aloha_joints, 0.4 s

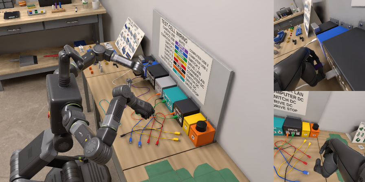R joints 152 77 -106 127 -94 91 -98, 419 -318 241, 13 22 -97, 87 -50 0, 8, tips 18 30 107, 18 64 108, 7 43 74, -10 41 66, -22 39 60. L joints 109 33 -112 77 59 -91 142, 659 313 38, 36 4 -93, -2 -100 -5, 4, tips 19 -33 107, 19 -59 108, 6 -45 63, -10 -43 56, -22 -42 51. Torso joints 187. Base. Camera 17 -1301 1183, 28 76 -59, 94 -34 0
[1.894, 0.568, -1.947, 1.347, 1.037, -1.589, 2.477, 0.04, 0.019, -0.033, 0.107, 0.019, -0.059, 0.108, 0.006, -0.045, 0.063, -0.010, -0.043, 0.056, -0.022, -0.042, 0.051, 2.651, 1.338, -1.854, 2.212, -1.638, 1.593, -1.709, 0.09, 0.018, 0.030, 0.107, 0.018, 0.064, 0.108, 0.007, 0.043, 0.074, -0.010, 0.041, 0.066, -0.022, 0.039, 0.060, 0.187, 0.000, 0.000, 0.000]

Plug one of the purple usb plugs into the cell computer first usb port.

[1.883, 0.663, -1.951, 1.489, 0.886, -1.462, 2.588, 0.00, 0.023, -0.055, 0.094, 0.023, -0.037, 0.092, 0.006, -0.045, 0.062, -0.011, -0.043, 0.056, -0.021, -0.041, 0.052, 2.650, 1.338, -1.855, 2.211, -1.638, 1.592, -1.709, 0.09, 0.018, 0.030, 0.107, 0.018, 0.064, 0.108, 0.007, 0.043, 0.075, -0.010, 0.040, 0.065, -0.021, 0.039, 0.059, 0.187, 0.000, 0.000, 0.000]
